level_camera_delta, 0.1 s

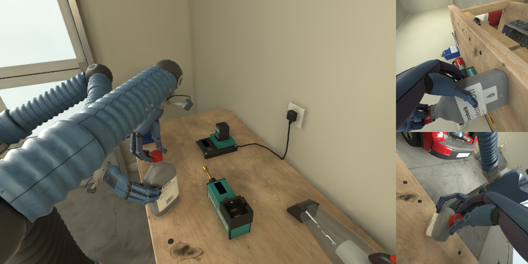R -147 401 538, 10 99 7, -83 12 -55, 36, tips 14 18 145, 24 69 143, 5 70 143, -11 64 137. L -177 527 509, 75 53 39, -49 7 87, 52, tips 15 -7 144, 22 -72 143, 6 -74 143, -10 -76 138. Camera 636, -3 53 85, 100 5 0

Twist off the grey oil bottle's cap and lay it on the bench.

R501489500500502500485t502523499i498484496m500490497r500500500 L500500500500500500485t500468501i499522493m500513495r500506499
